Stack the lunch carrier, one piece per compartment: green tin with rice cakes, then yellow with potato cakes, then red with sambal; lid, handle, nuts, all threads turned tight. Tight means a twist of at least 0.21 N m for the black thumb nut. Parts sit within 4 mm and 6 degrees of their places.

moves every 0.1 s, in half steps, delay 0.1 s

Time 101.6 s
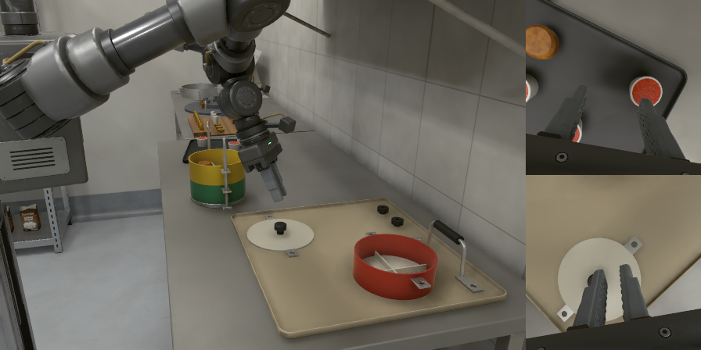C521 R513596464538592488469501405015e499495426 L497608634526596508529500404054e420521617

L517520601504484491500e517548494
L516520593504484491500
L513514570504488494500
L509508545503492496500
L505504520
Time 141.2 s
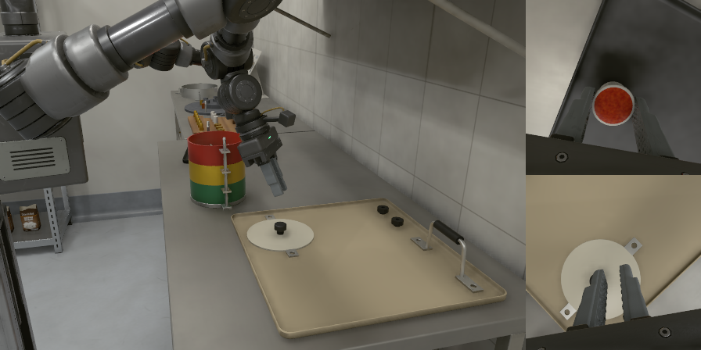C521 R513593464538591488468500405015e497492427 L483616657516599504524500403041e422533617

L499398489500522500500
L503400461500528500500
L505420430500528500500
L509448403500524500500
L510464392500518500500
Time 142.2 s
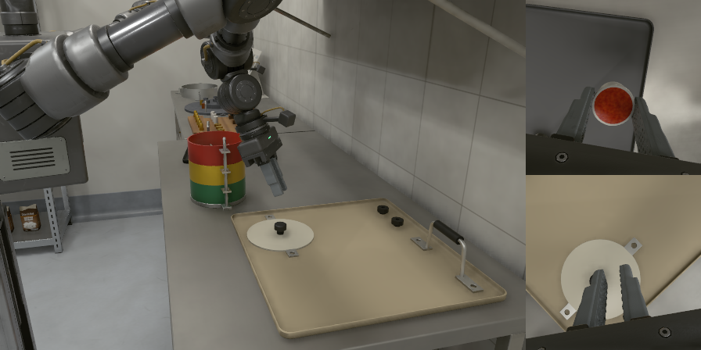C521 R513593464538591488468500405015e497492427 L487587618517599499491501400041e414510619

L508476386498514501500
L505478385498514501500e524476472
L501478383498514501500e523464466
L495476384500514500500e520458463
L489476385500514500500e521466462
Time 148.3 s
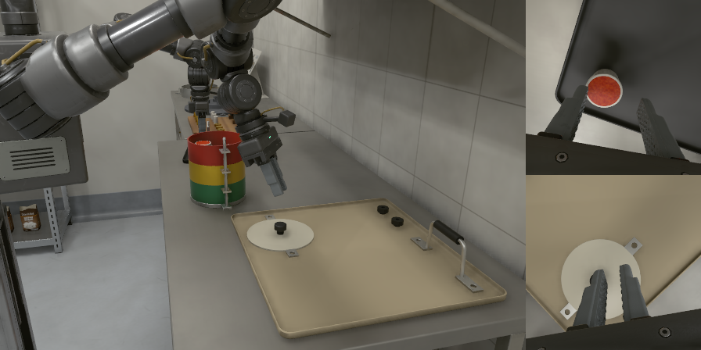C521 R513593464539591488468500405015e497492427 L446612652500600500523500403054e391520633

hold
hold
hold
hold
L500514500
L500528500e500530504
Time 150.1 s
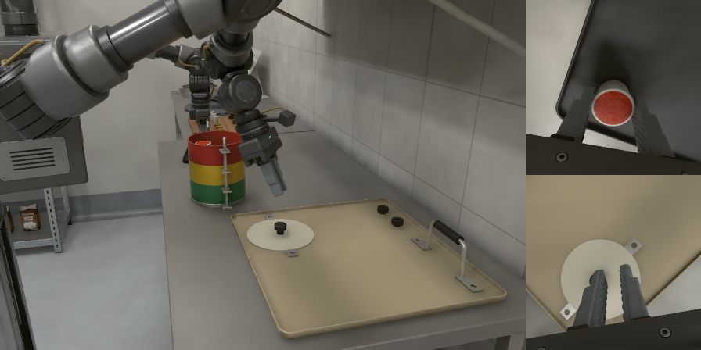C521 R513593464538591488468500405015e497492427 L446619654500600500524500403041e393526633

L499456498500494500500
L504440491499476498500
L509440478500458500500
L523446448500460500500
L535456418500470500500e519468488
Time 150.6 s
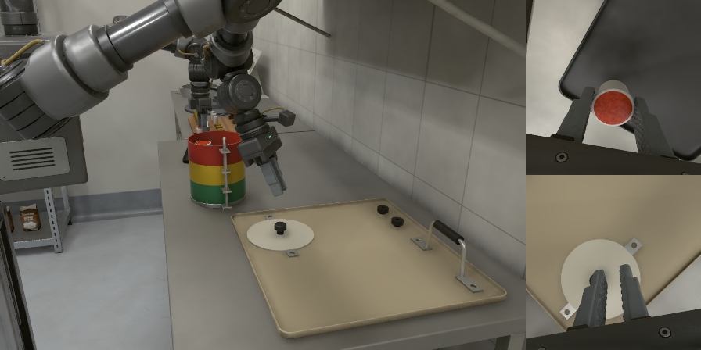C521 R512593464539591488468500405015e497492427 L447607651500600500543500410041e391522633

L543460400500478500500e527460482
L545462394498480501500e536462477
L545464394498482501500e540460473
L542466398498482501500e544464471
L542464398500482500500e547460465
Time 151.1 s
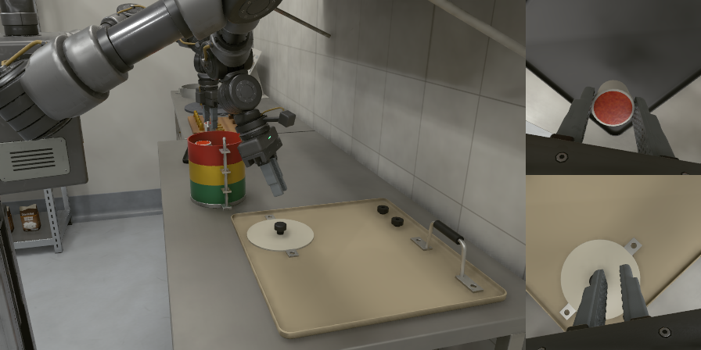C521 R513593464538591488468500405015e497492427 L458598625500600500559500419041e398513628

L542466396500482500500e550462461
L542464396500482500500e551464459
L542464393497482499500e552468456
L540464392497482499500e552460447
L536464394500482500500e550460443
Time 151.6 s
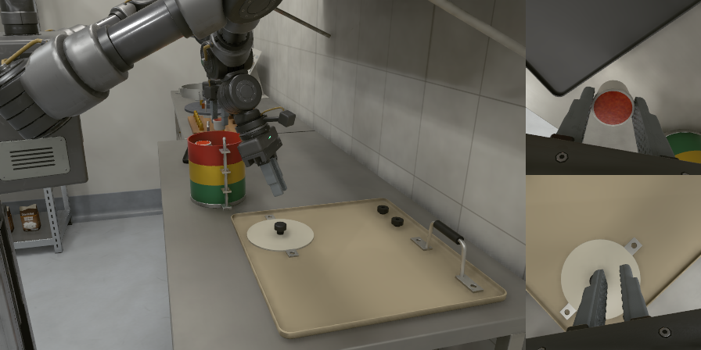C521 R513593464539591488468500405015e497492427 L469589599500600500571500430041e411503618

L532464394500482500500e549468442
L529464393498480501500e545474443
L524464392498480501500e541462435
L518464390500482500500e537460432
L510464387499482498500e534468434
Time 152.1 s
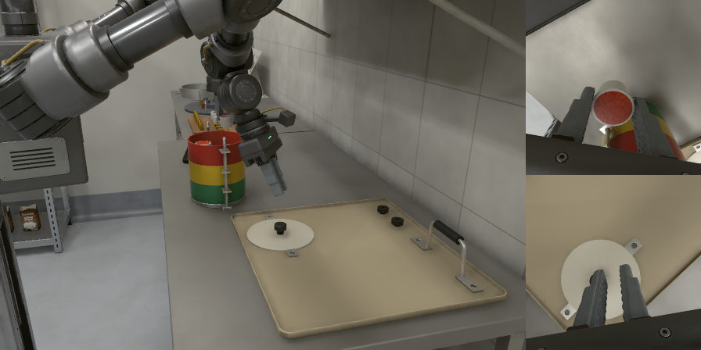C521 R513593464538591488468500405015e497492427 L476580571500600500582500443041e423494603

L501468387499482498500e531478442
L498476394498484501500e530484444
L496488403498486501500
L497508432498490501500
L498520461500494500500
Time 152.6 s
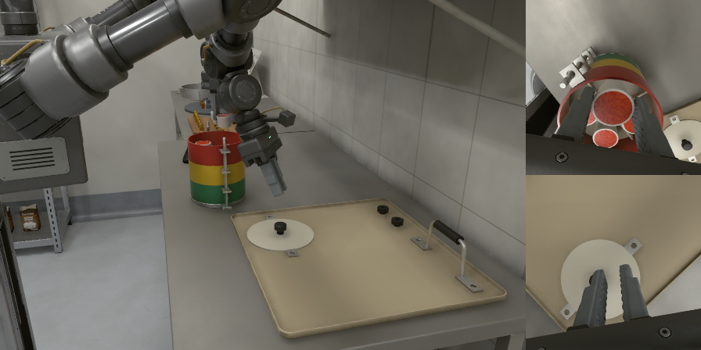C521 R513593464538591488468501405015e497492427 L476574543500600500590500456041e433489585

L500518487
L499508498
hold
hold
hold
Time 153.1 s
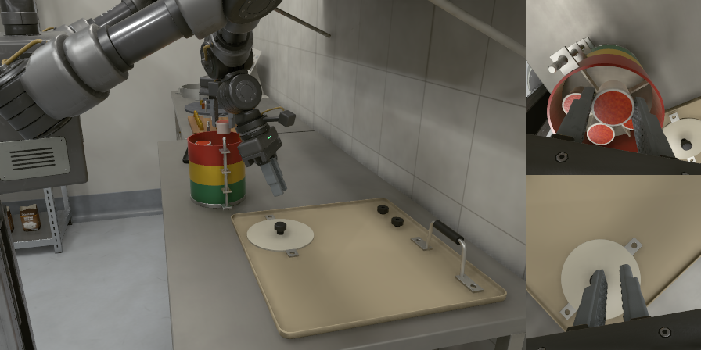C521 R513593464539591488468500405015e497492427 L476577542500600500590500457041e435490584

L500522500
L500544500
L500554500
L500548500
L500538500
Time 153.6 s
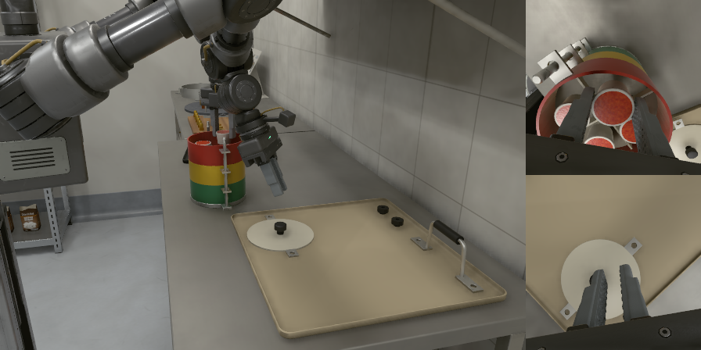C521 R513593464538591488468500405015e497492427 L476585541500600500590500457041e437495585

L498528501499500498508
L500514500
hold
hold
hold
hold
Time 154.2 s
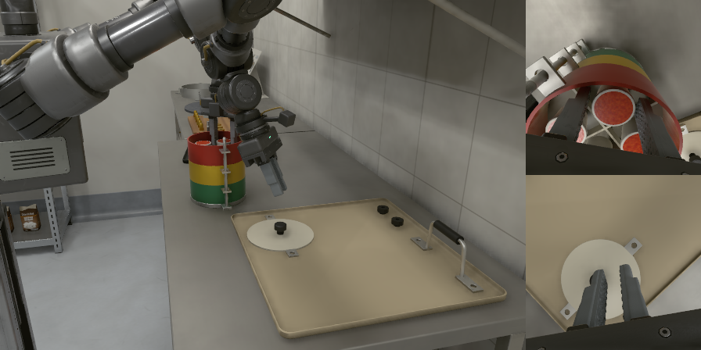C521 R513593464539591488468500405015e497492427 L476590541501600500590499457049e439499586

R502514508500488500527 L500476500
R502530517500474500500 L500454504500498500500
R503550528500458500500 L506434521500494500500e474454502
R504564534500446500500 L515434544501490502500
R505568536499444498500e530580485 L527460571500486500500
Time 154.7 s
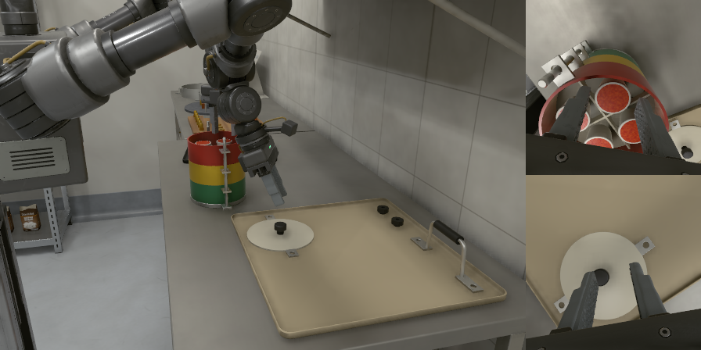C521 R513602469540592498495500400042e501500426 L478578546501600500592499460049e434491587

R504562534501450497500e527580478 L533500591500482500500
R503548528502460499500 L537524604500480500500
R503530519500474500500 L537528604500480500500
R500512509500486500500 L534528604500480500500
L534526602502480499500
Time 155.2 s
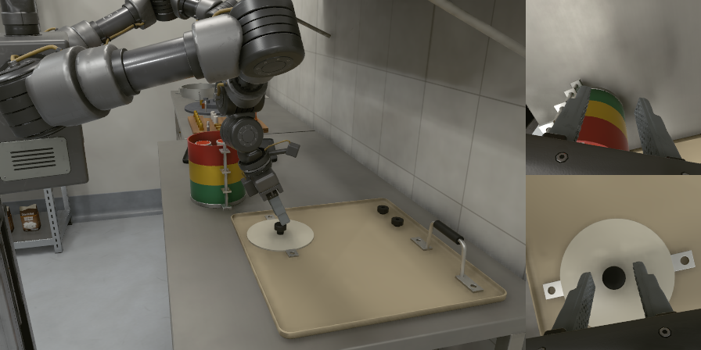C521 R514613475540591509524499403042e505512423 L486581568500600499597500474049e431495594

R498500501 L535528601502478499500
L538528602502478499500
L535526596500480500500
L532522585500484500500
L524518564502488499500
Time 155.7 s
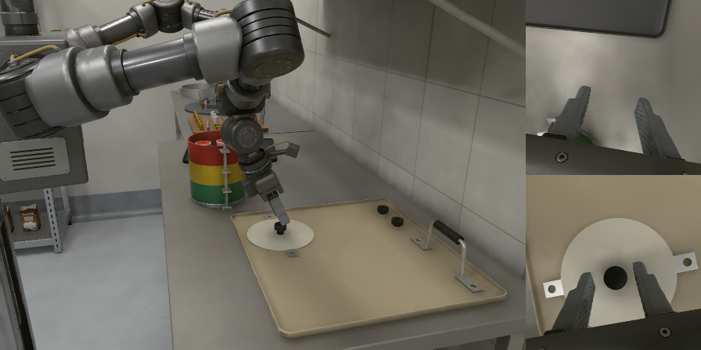C521 R514613475540591510525500403042e505513422 L495588593500600499600500492049e433503597

L516510541502492499500
L508504521
L502500508502498499500
L500500500
hold
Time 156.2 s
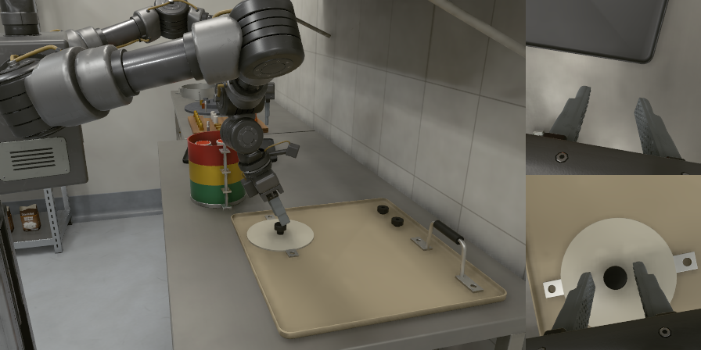C521 R514613475540591510525500403042e505513422 L498590601500600500600500497049e436507596

hold
R500516500
R497532499
R497538499
R500530500
R500516500
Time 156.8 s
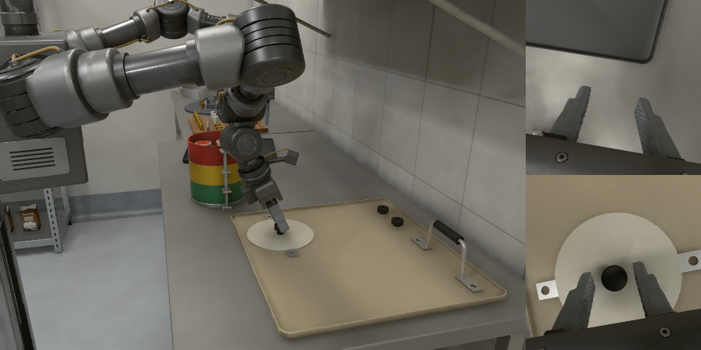C521 R514618475539591510525500403042e506517423 L498590601501600500600499497049e436507596

hold
hold
R500500500500502500460
R502500499500502500460
R500500500500500500460
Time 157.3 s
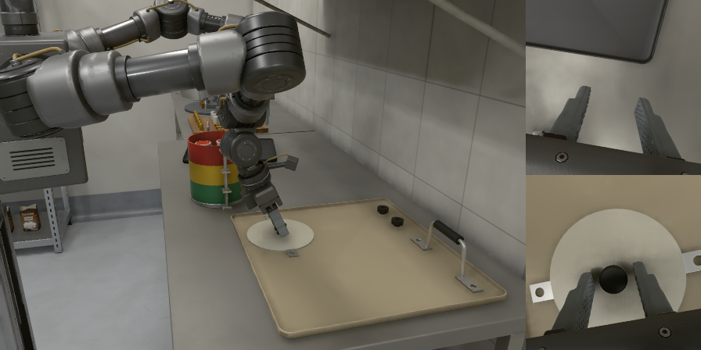C521 R514620475540591510525500403042e506519424 L498590601501600500600499497049e436507596

R500500500500500500460
hold
hold
hold
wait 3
R499476498
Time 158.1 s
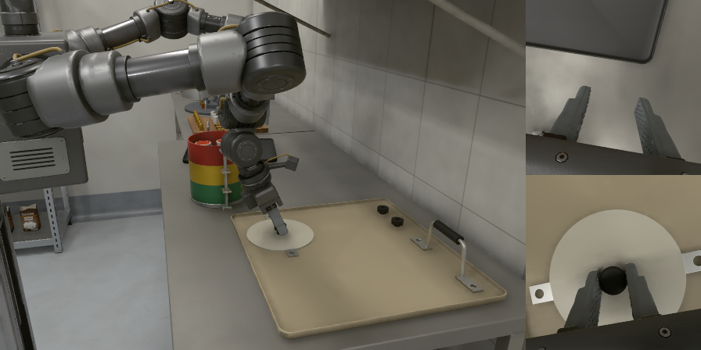C521 R514620475540591510525500403027e506519424 L498590601501600500600499497049e436507596

R499448498
R500416500e483430484
R498394501e475412481
R498380501e469408475
R498380501500500500500e466414472
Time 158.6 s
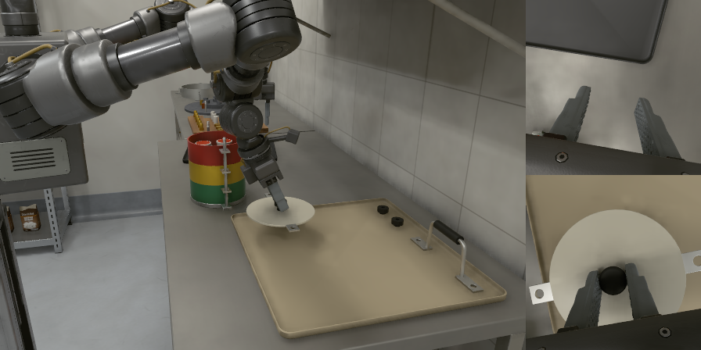C521 R514602475540591510525500403027e503507421 L498590601501600500600499497049e436507596

R496382506e461418477
R491388513e458420488
R472402534500498500500e459428516
R453420557500496500500e463436546
R437452575e470452578
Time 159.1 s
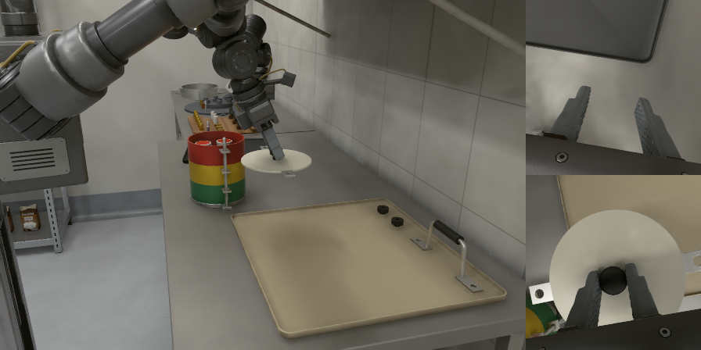C521 R510575479539591511526501403027e493486417 L498590601501600500600499497049e436507596

R429478585500496500500e473466597
R426496589500496500500e473478606
R426500589500496500500e469484607
R425500587500496500500e464488606
R423500588500496500500e458490602
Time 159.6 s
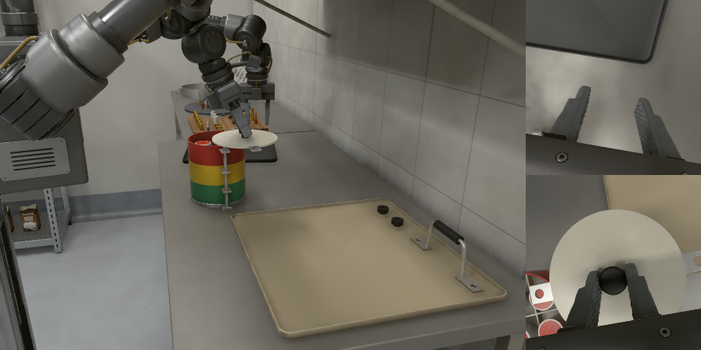C521 R492570501539591511529500404027e485478441 L498590601501600500600499497049e436507596

R422500589500496500500e452494600
R423500588500496500500e449498595
R429500585502496499500e449500586
R435500575503496501500e449502573
R450500557
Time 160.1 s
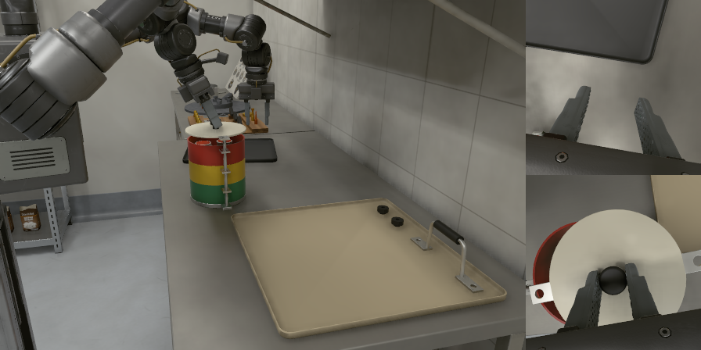C521 R473571523539591513532500405027e473477467 L498590601501600500600499497049e436507596

R467500537500498500500
R485500519
hold
hold
R501498497
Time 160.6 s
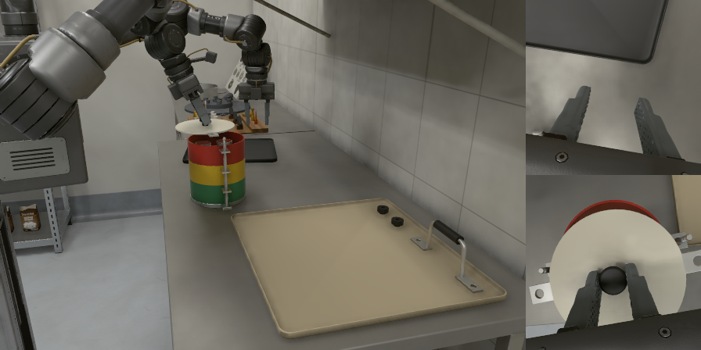C521 R467571530539591513533500406027e466477476 L498590601501600500600499497049e436507596

hold
hold
R513500504
R527502509
R532502511
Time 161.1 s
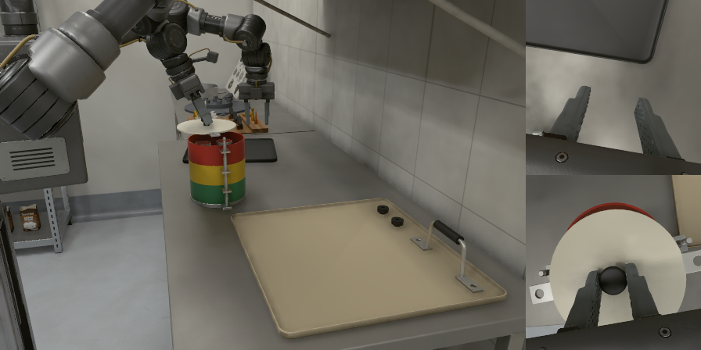C521 R468571531539591513533500406027e467477475 L498590601501600500600499497049e436507596

R527502509500498500500
R516500505
hold
hold
hold
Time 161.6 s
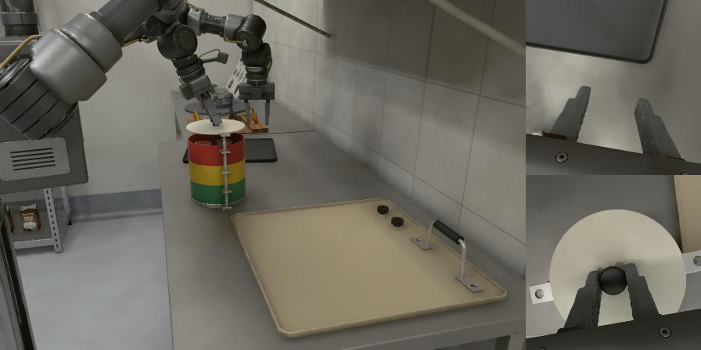C521 R473572532538591513534500406027e469479475 L498590601501600500600499497049e436507596

hold
R499502498
R497506499501502502500
R497508499
R498510501
R500510500
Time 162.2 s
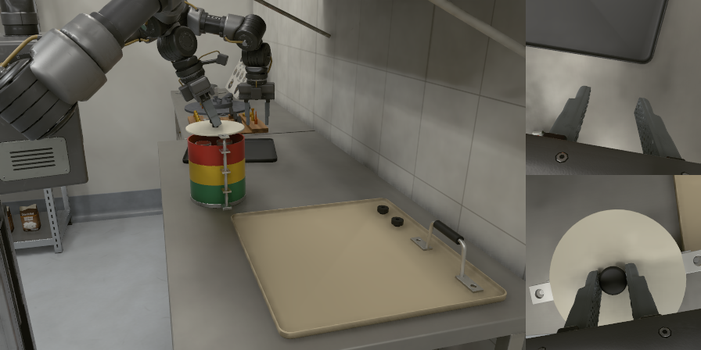C521 R473573532538592514533500405027e470480475 L498590601501600500600499497049e436507596

R499510498
R499510498
R497510499
R498510501
R500510500
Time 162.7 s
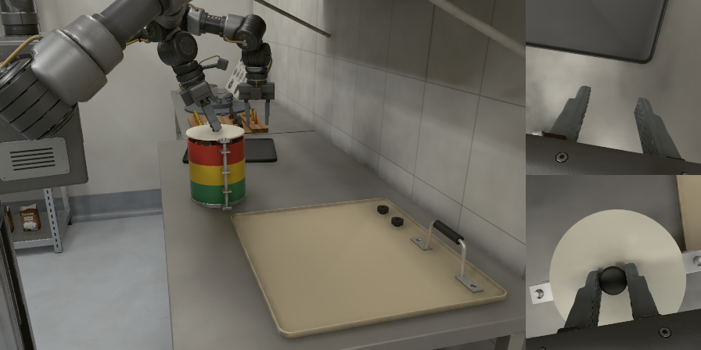C521 R473576532538592514533500406027e471482476 L498590601501600500600499497049e436507596

R500508500
hold
hold
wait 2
R502504499
R502512499499500498515
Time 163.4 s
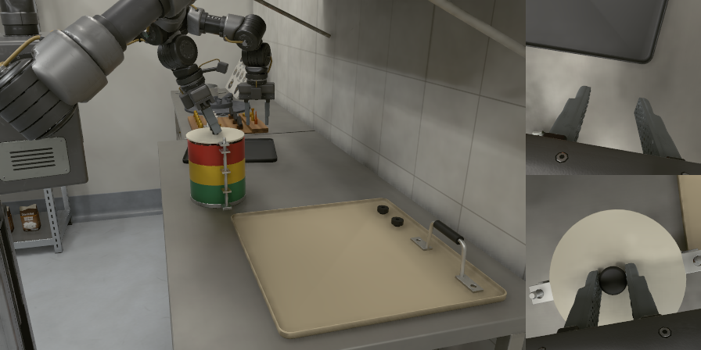C521 R473577533538592514533500406027e471483477 L498590601501600500600499497049e436507596

hold
hold
hold
R499500498
hold
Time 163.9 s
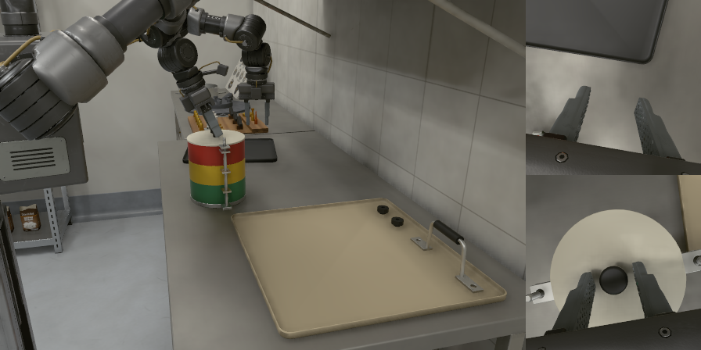C521 R473579532539591513533500406042e471484478 L498590601501600500600499497049e436507596

hold
hold
R500478500500498500500
R500458500498494501500
R499450498492478497500
R505458493484460495500
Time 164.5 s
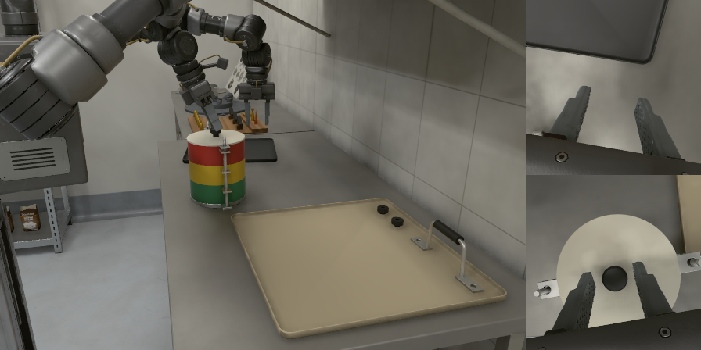C521 R473574532538592514536499407042e471481476 L498590601501600500600499497049e436507596

R529474481482454491500e503472465
R556488465485456492531
R577504448487464493500
R588516440490470494500
R592522438492474493500
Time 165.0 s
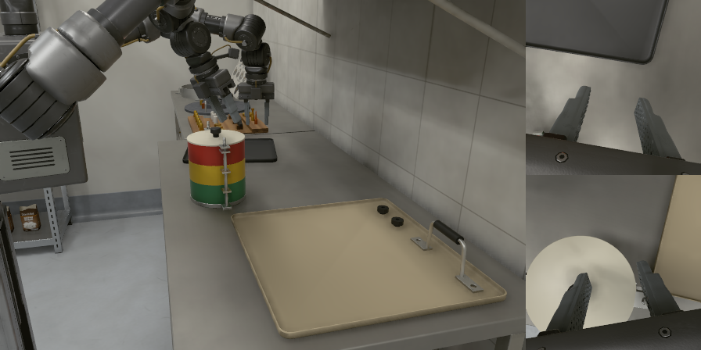C521 R485570524539591515566484427057e474477465 L498590601501600500600499497049e436507596

R592520438491474491500
R592520438491474491500e544516424
R592520438493474490500
R592520438494474492500
R592520438495474491500
